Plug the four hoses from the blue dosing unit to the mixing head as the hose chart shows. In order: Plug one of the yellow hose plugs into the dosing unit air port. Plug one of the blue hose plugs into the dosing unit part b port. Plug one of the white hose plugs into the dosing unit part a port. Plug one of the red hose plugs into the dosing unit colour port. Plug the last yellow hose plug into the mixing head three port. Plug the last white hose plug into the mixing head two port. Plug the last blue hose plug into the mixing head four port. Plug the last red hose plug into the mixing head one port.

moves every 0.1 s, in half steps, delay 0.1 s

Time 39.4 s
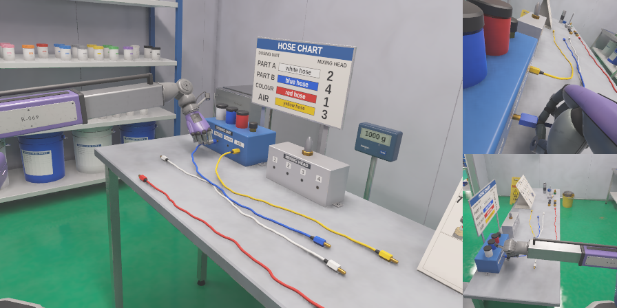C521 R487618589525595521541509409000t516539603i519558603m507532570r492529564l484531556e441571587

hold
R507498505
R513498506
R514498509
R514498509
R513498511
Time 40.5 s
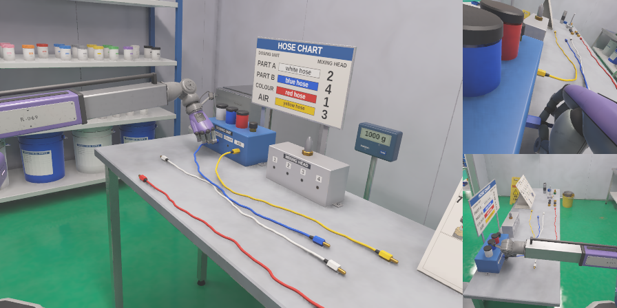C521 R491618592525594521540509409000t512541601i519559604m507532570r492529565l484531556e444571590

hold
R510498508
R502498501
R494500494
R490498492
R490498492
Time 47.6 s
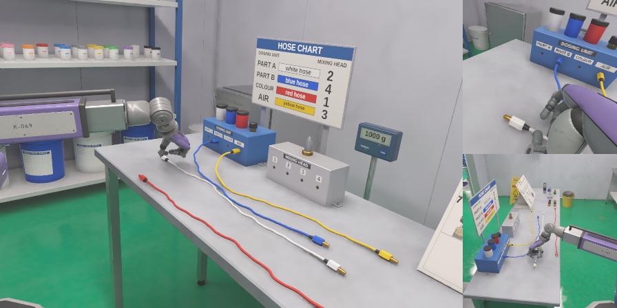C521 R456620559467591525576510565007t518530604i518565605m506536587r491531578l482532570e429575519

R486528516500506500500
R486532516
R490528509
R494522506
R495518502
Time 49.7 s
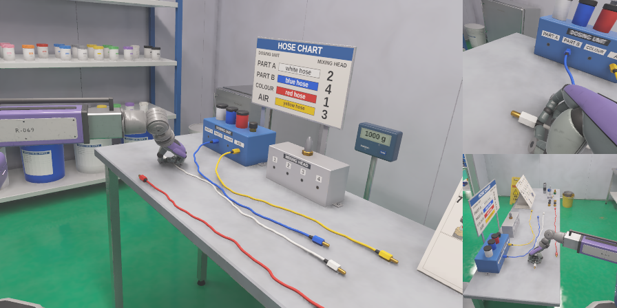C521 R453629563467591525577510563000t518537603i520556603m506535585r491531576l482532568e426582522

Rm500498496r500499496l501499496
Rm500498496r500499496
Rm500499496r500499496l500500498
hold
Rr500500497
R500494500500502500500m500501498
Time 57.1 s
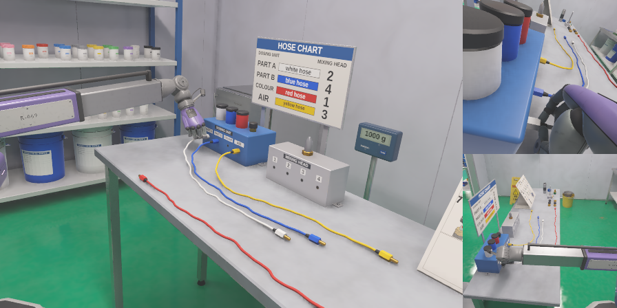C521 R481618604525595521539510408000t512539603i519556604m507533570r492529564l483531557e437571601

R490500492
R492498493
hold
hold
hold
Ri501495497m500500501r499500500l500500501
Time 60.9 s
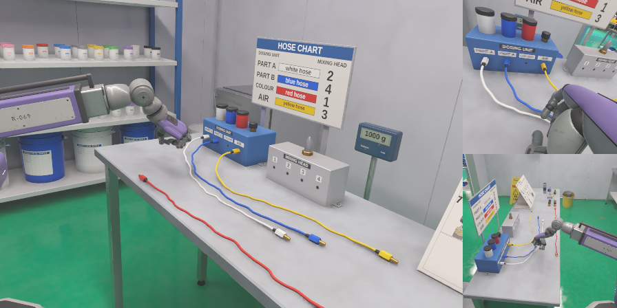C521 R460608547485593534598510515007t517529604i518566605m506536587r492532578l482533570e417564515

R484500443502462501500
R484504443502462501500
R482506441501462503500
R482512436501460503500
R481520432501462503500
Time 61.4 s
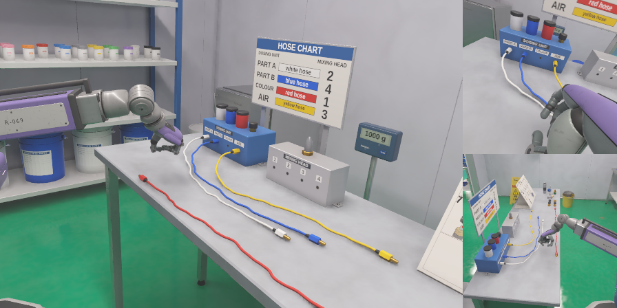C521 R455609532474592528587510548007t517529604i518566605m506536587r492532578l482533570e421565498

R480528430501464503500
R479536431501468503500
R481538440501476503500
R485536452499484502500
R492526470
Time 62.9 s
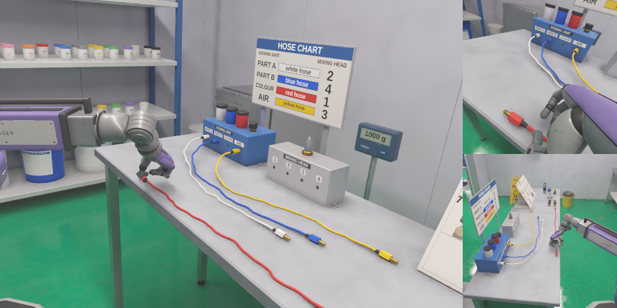C521 R448621512464591519567511574007t517529604i518566605m506536587r492532578l482533570e424575480

R486526516500502500500
R490524511
R492518506
R494516504
R497514503
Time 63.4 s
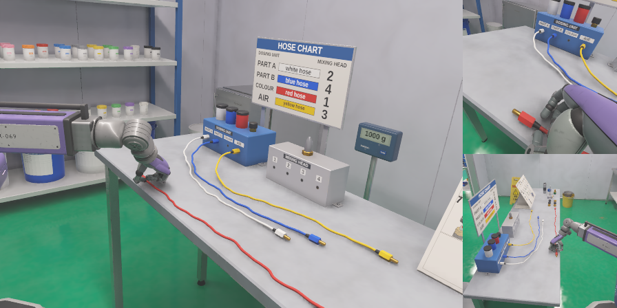C521 R444627516464591520568511573007t517529604i518566605m506536587r492532578l482533570e421580483

R497508501
R498504499
hold
Rt500504500i500498501
Rt500505500i500497501
Ri500497501
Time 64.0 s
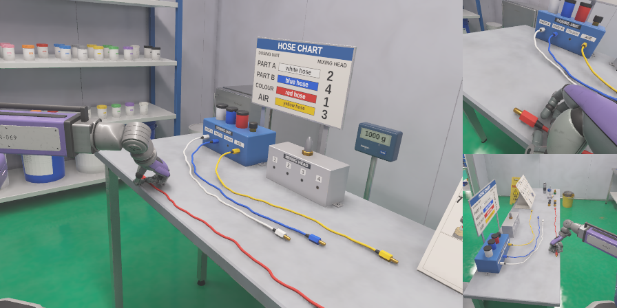C521 R444629516465591520568510573006t517530604i518565604m506536587r492532578l482533570e420582484

Rt500503500i500497501
Rt500502500i500497501
Rt500502500i500496500
Rt500502500i500496500
Rt500503500i500496500
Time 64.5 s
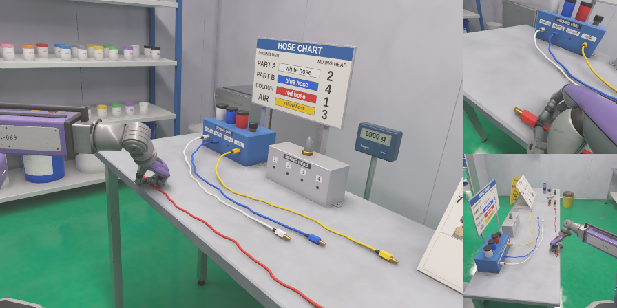C521 R444629516465591520568510573000t517535604i519559603m506536587r492532578l482533570e420582484

Rt500502500i500500501
Rt500502499i500498499m500500499r500499499
Rt501505497i501495497m500499496r500499496l501499497
Rt501507496i502493496m500498496
Rt501505497i501494497m500498496r500499496l502499496
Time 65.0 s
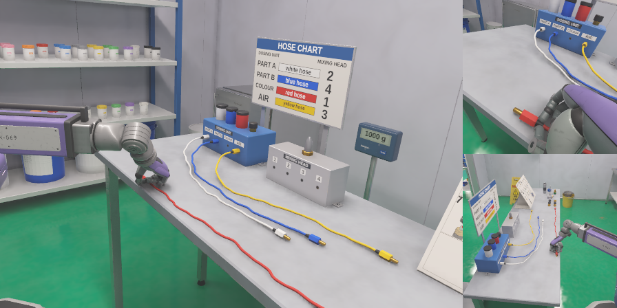C521 R444629516465591520568511573000t518537604i519557603m506536585r492531578l482533570e420582484

Rt500503498i500497498m500498496r500499496l502499496
Rt500503499i500497499m500498496r500499496
Rm500499496r500499496l501499497
Rm500499497r500499496l500500498
Rm500500498
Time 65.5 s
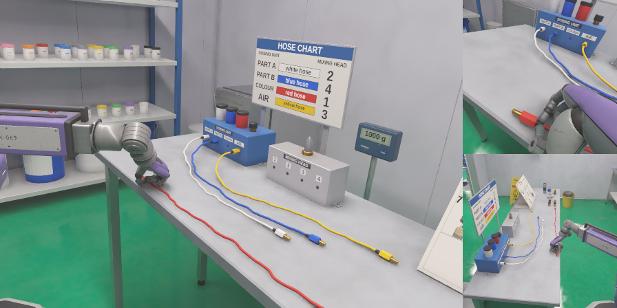C521 R444629516465591520568511573000t518538604i519556604m506533579r492530572l484531564e420582484

R500492500500502500500
R499482502500506500500
R499472502500508500500m500501499r500501498
R501464503500510500500
R506450506500516500500
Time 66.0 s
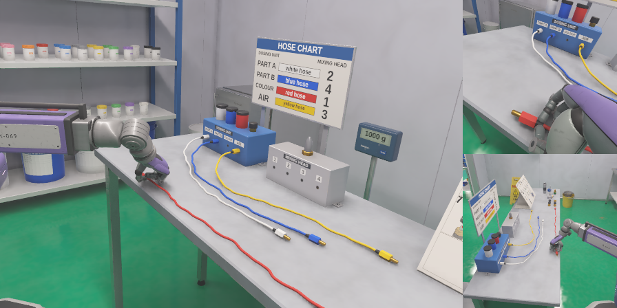C521 R444626517465591521570511571000t517537604i520556604m506533577r492529570l483531562e419580484

R509442512501522498500
R514444520499528497500i500496497
R521454526498534499500t501504498i501495497m500499499r499500498l501500500
R527466533500536500500t501505497m500499498r499500496l501500499
R528478535501536498500t501506497i501494497m500499496l501500497
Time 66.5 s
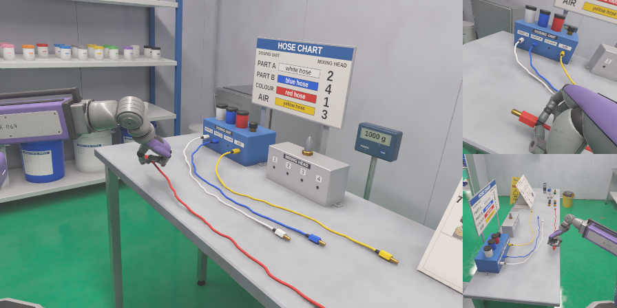C521 R448613521471592526584511554000t517537604i519556603m507533576r492530569l483531561e416569489

R529490538499538497500i501494496r500500496
R529496540499538497500t501507496i501493496m500500496r500500496l501500498
R529498540499538497500
R529500540498538499500r500499497l500500499
R529500540498538499500
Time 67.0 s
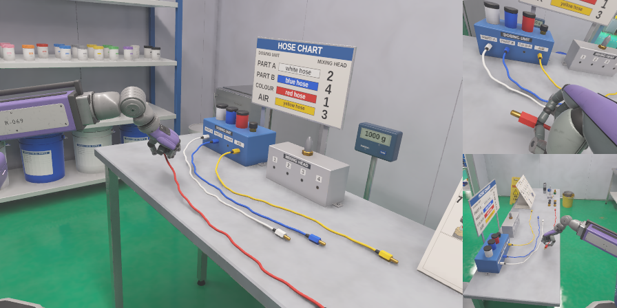C521 R456610531482592534597510523000t517538604i520555603m507533571r492529565l483531558e414567500

R529500540498538499500
R529500538499538497500
R530500540499538497500
R529500540498538499500
R530500540498538499500
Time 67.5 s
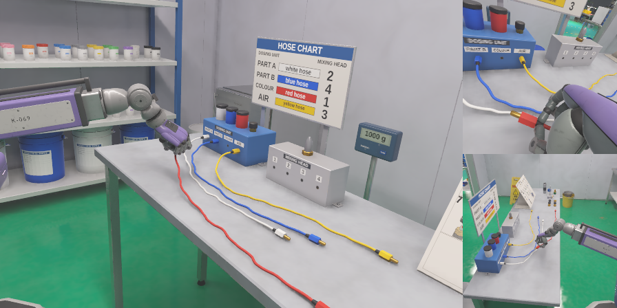C521 R464611542494593536599510489000t517538604i520555603m507533571r492529564l482531557e416567516

R530500540498538499500
R530500540498538499500
R529500540497538501500
R530498540497538501500
R530498540500538500500
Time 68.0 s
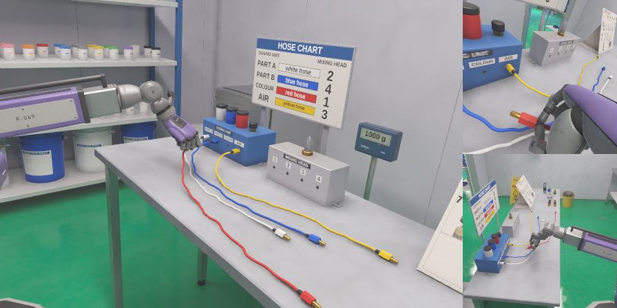C521 R473611552506594534589510456000t517538604i520555603m507533571r492529564l482531557e421566533

R531500538500536500500
R531502538497536501500
R530504540497538501500
R531510538500538500500
R530514536500534500500
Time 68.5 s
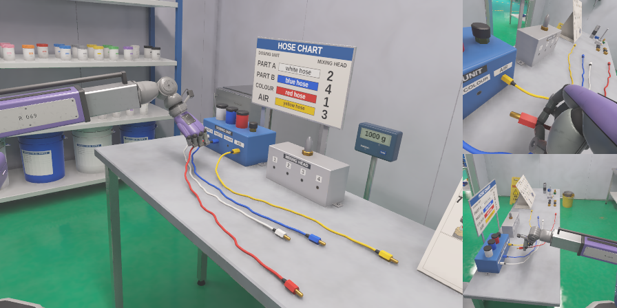C521 R482612563516594529569510429000t517538604i520555603m507533571r492529564l482531557e430566553

R528520529499530502500
R525522526499526502500t501506497i501494497m500500499
R519518517499520502500t501504498i500496498l501500501
R513514511500514500500t501503498i500497498m500500502r499501501l501500503
R506508502m500500504r499501502l501500504
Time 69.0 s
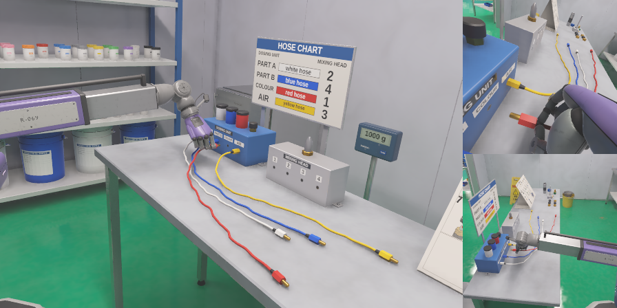C521 R489617571522595524548511413000t517538604i520556604m507533570r492529564l482531557e441570567

R501502498500502500500m500500505r500501502l501500504
R499498497r500500502l501500504
hold
hold
R507496505501498498500m500501502
R516496510501496496500
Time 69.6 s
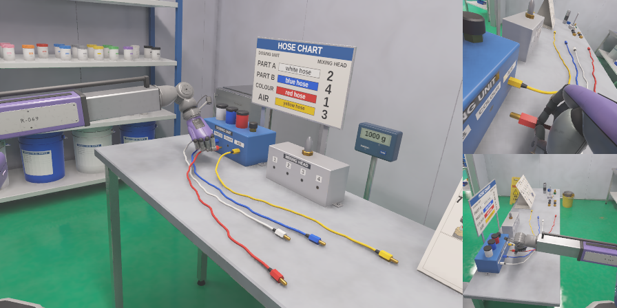C521 R490619571523595523546511412000t517538604i519556604m507533575r492529569l483530561e442571568

R521496514503494497500
R519498513503496497500
R516496510503498497500
R510496508
R507496505
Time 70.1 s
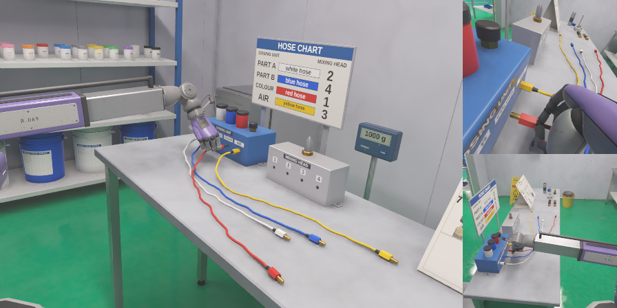C521 R495618575524594525549511413000t517538604i519556604m507533576r492529569l483530561e445571570

R505498504
R506498502
R508498503
R508498503
R505498504
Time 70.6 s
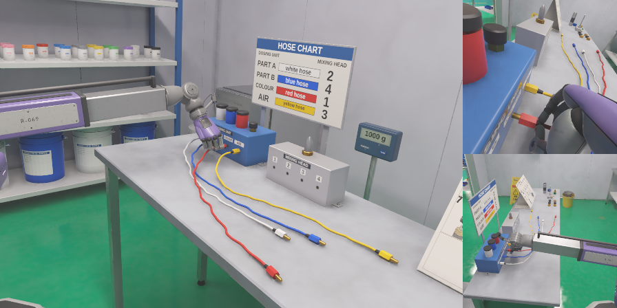C521 R497618576525593526549511413000t517538604i519556604m507533576r492529569l483530561e447571572

R503498503t501504498i501495497m500500499
Rm500500498r500500497l501501500
Rt502505498i501494497m500499497l501501498
R502498501t502506497i501493496m500499496r500500496
Rm500499496r500500496l501500498
R504498501t503507497
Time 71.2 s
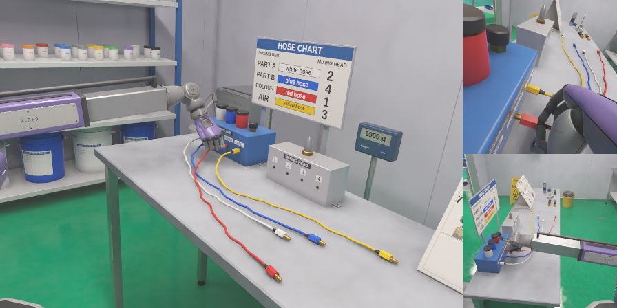C521 R497618577525593526549511413000t516538603i519556604m507533573r492529566l483531559e448572572

R509498505m500500498r499500497l500500499
R512498508
R513498511
R513498511
R515498512
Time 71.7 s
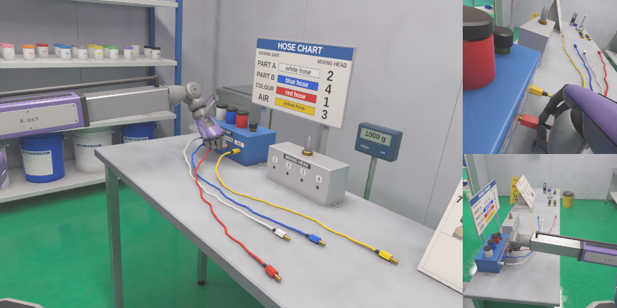C521 R499618578525593526549511413000t514539603i519556604m507533571r492529564l482531557e449571573

R516500514
R518500515
R516500514
hold
R513500511t505505498
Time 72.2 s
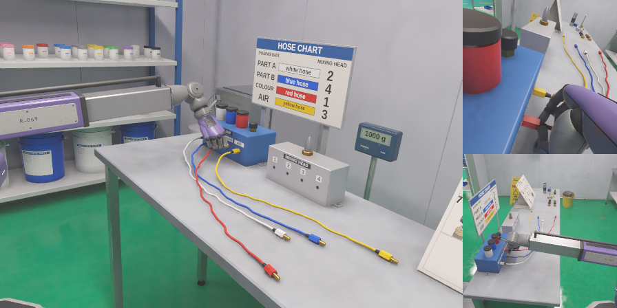C521 R500618579525593526548511413000t512539603i519557603m507533571r492529564l482531557e451571575

Rt505503499i501495498m500500502r500501500l501500502
R508500507m500500504r500500501l501500503
R498500499t506503499r500500502l501500504
R491502495i501494497m500501504r500500502l501500504
R490500492
R492498493t503505498i501494497m500500501r500500499l501500501
Rt502506497m500500498r500500497l501500499
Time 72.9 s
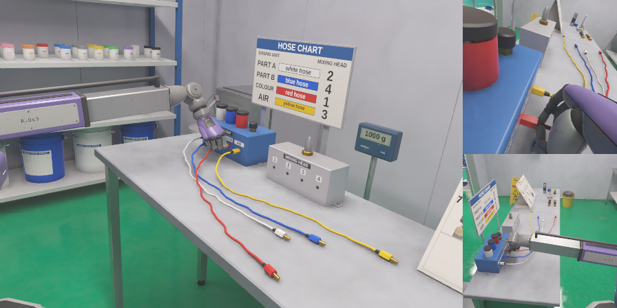C521 R499618578525593526549511413000t516538604i519556603m507533575r492529568l483531561e449571573

R495498496t501507496i501493496m500499496r500500496l501500498
hold
Rm500500497r499500497l501500499
Rm500500498l500500499
Rt501504498i501498498m500500503r499500501l500500502
Rt500497500i499505501m500501508r500501507l500500505
Rt500493501i499510502m499503513r500501506l500501511
Rt499492500i498511502m499502508r500502510l500501507
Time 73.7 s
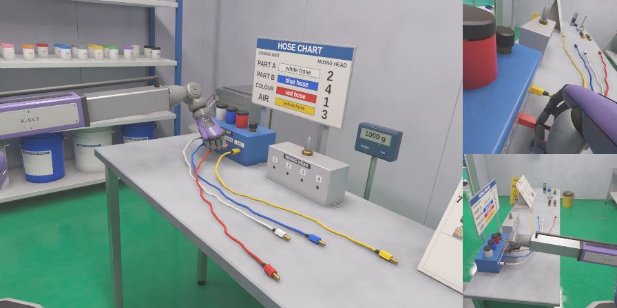C521 R499618578524593526549511414000t517537604i519556603m507533574r492529567l482530559e449571573

Rt501494500m500501503
Ri499503500m500501503l500501502
Rt501499500r499500503l500501504
R499494497l500501504
R496476494m500501503
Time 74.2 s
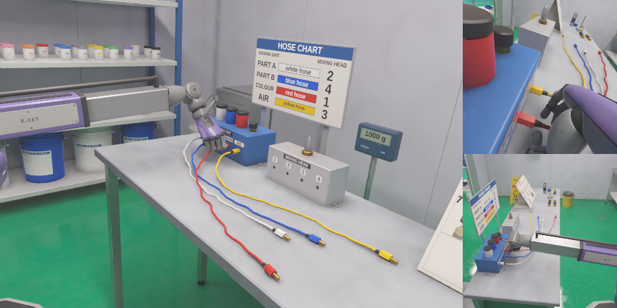C521 R499618578525593526549511413007t518529604i518567605m507535584r492531577l482532568e449571573

R492454493
R482434485r500500499
R470422477
R454416463
R442418454
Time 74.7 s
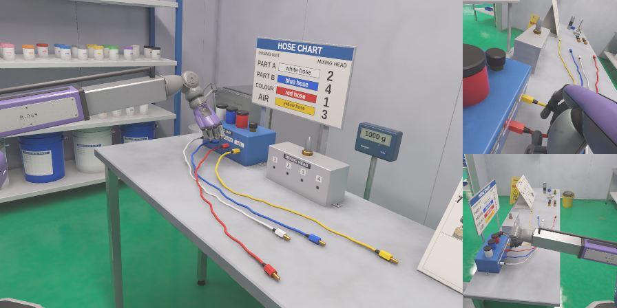C521 R495606575525593526549511413008t518529604i518567605m507536587r491531579l482532570e445561571

R442430454
R449440459
R461454467
R471466475
R484482486
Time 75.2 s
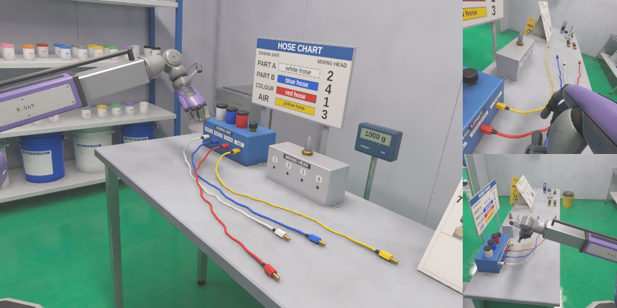C521 R482589565525593526549511414008t518529604i518567605m507536587r491531578l482532570e432547561

R494492494
hold
hold
B503499498
B510496491
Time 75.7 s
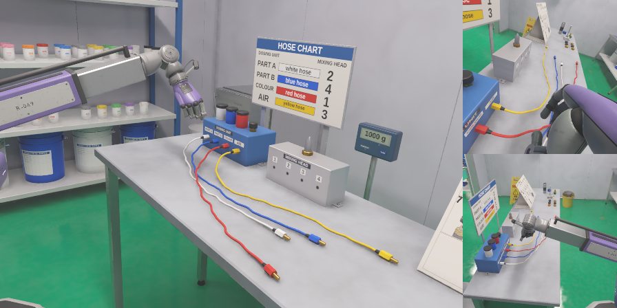C521 R480587564525593526549511413008t518529604i518567605m507536587r491531578l482532570e431545560

B520492482
B531488472
B540484464
B548481458
B554478453
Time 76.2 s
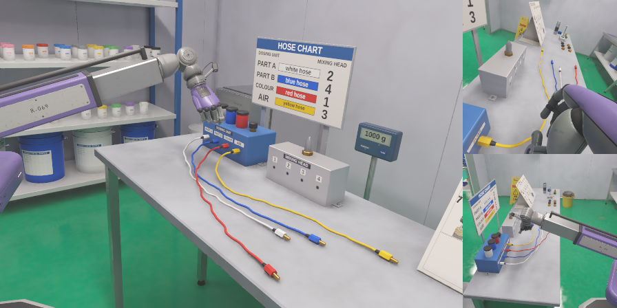C521 R499587549527593524542511410008t518529604i518567605m507536587r491531578l482532570e450545548

B557476449
B559475447
B558476448
B555478450
B551479454
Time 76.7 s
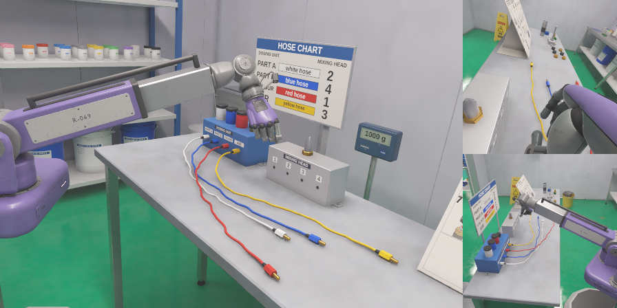C521 R542587507531593518524511404008t518529604i518567605m507536587r491531578l482532570e493545516

B543482461
B536486468
B526490477
B515494487
hold
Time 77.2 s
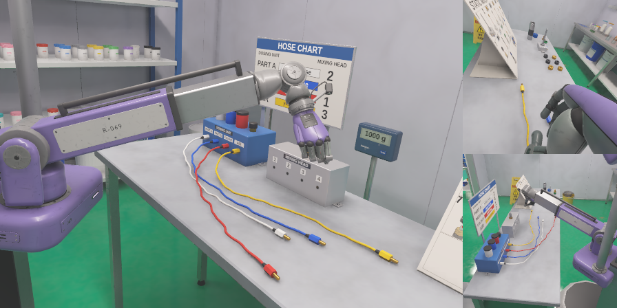C521 R567587472533593514511511401008t518529604i518567605m507536587r491531578l482532570e519545488

hold
hold
hold
hold
hold
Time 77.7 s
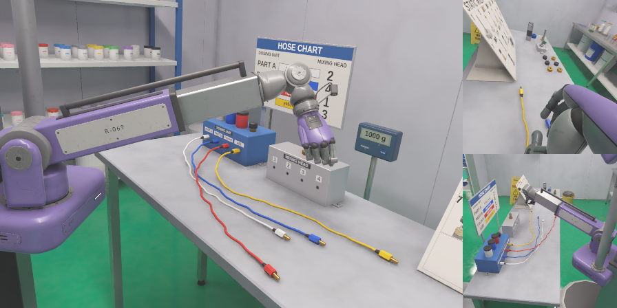C521 R568587470533593514510511401008t518529604i518567605m507536587r491531578l482532570e521545486

R503506490500506498500
R511516481500514498500
R516526473500522498500
R522532468500528496500
R525538462500532494500
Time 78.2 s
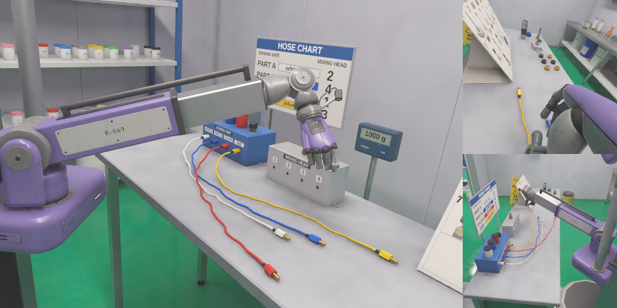C521 R570590467535593511501511401008t518529604i518567605m507536587r491531578l482532570e524548486

R529542460500536494500
R531544455500538494500
R532548453498538494500
R536556447498538496500
R538560445498536496500
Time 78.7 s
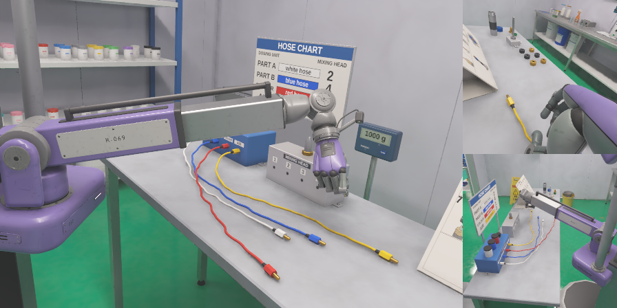C521 R578602456541591498470511405008t518529604i518567605m507536587r491531578l482532570e538559482

R538560445498530496500
R534556447498524496500
R529546458498516498500
R520534468500508498500
R509518481500504498500
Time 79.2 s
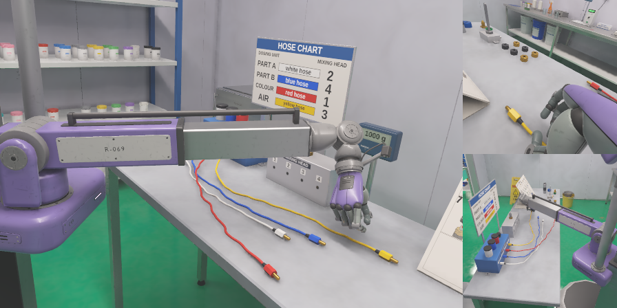C521 R588617443541590486448510415008t518529604i518567605m507536587r491531578l482532570e554572474

hold
R498498498500500500500
hold
hold
R509506493
R517518487500498500500
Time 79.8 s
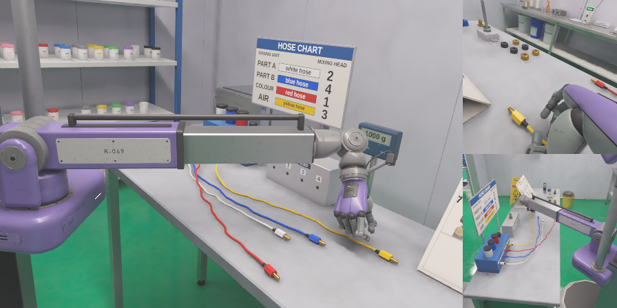C521 R589620440542590485447511416008t518529604i518567605m507536587r491531578l482532570e555575472

R519524482
R515524485500498500500
R509522489
R504518494
R502514496
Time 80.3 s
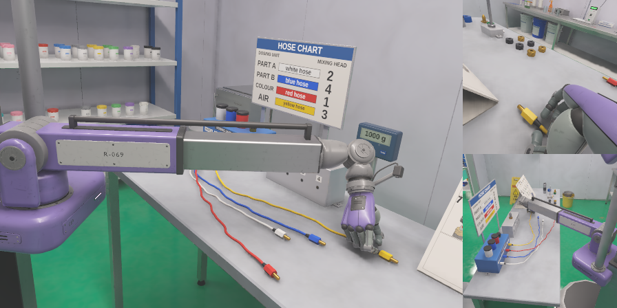C521 R594627437541590485448510415008t518529604i518567605m507536587r491531578l482532570e559580469

R502512496
hold
Ri500500501
Rt500502499i500500501
Rt500505500i501496501
hold
Ri500496500
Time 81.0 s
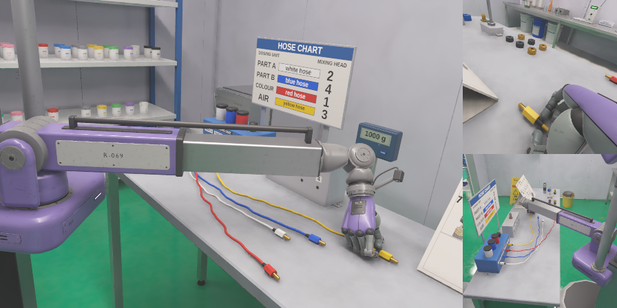C521 R594629436541590485448510415005t518531604i518564604m507536587r491531578l482532570e560582468

Rt500502500i500496500
R498500500t500502499i500496499
Rt500502499i501496499
Rt500503500i501496499
Rt500504500i501496499
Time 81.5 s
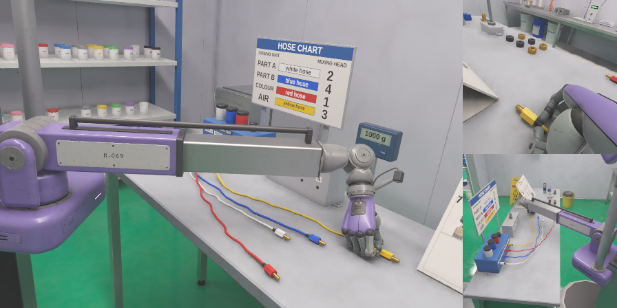C521 R594629437541590485448510415000t518535604i519558603m507536587r491531578l482532570e560583468

Rt500501499i500498499m500500499
Rt500504498i500496498m500499497r500499497l501500498
Rt501507496i501493496m500498496r501499496l502499496
Rm500498496
Rm500498496r500499496l502499496
